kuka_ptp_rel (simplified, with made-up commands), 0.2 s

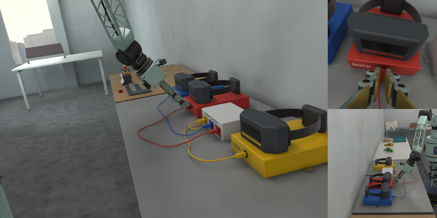R joints 26 70 77 -68 36 -58, 858 -615 53, 0 -61 -79, -100 0 0, 11. Torso joints 226. Camera -330 -309 430, 94 -17 -30, -22 -97 -14

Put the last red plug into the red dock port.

PTP_REL {A1 0.04, A2 0.18, A3 -0.45, A4 0.28, A5 0.49, A6 -0.33}
GRIP(29.8)
